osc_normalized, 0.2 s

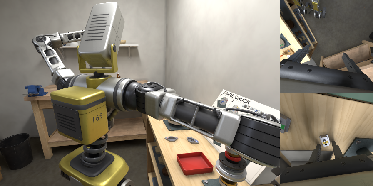R 189 -628 19, 18 28 -94, -84 54 0, 36. L 331 316 411, 0 0 -100, 0 100 0, 110. Base. Camera -373 -436 509, 82 49 -28, 51 -86 -3

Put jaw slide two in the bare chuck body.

[0.000, 0.000, 0.000, 0.000, 0.000, 0.000, 1.00, 0.000, 0.000, 0.000, 0.000, 0.000, 0.000, -1.00, 0.000, 0.000, 0.000]
